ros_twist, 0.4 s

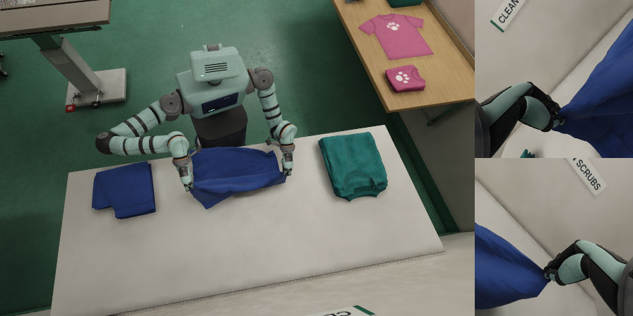R 486 -261 240, 26 -6 -96, 94 -20 27, 0, tips 13 34 104, 18 40 105, 4 39 105. L 561 159 172, 27 -6 -96, -94 20 -28, 1, tips 12 -28 105, 18 -41 105, 3 -41 106. Base. Camera 777 -163 1147, -35 14 -93, 37 93 0

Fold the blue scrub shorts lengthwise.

right_twist: {linear: {x: 0.037, y: 0.001, z: 0.001}, angular: {x: 0.00, y: -0.02, z: 0.03}}
right_gripper: {position: 0.000}
right_thumb: {thumb_x: 0.000, thumb_y: 0.000, thumb_z: 0.000}
right_index: {index_x: 0.000, index_y: 0.000, index_z: 0.000}
right_middle: {middle_x: 0.000, middle_y: 0.000, middle_z: 0.000}
left_twist: {linear: {x: 0.027, y: 0.004, z: 0.001}, angular: {x: 0.00, y: 0.00, z: 0.02}}
left_gripper: {position: 0.000}
left_thumb: {thumb_x: 0.000, thumb_y: 0.000, thumb_z: 0.000}
left_index: {index_x: 0.000, index_y: 0.000, index_z: 0.000}
left_middle: {middle_x: 0.000, middle_y: 0.000, middle_z: 0.000}
cmd_vel: {linear: {x: -0.029, y: 0.008}, angular: {z: -0.015}}
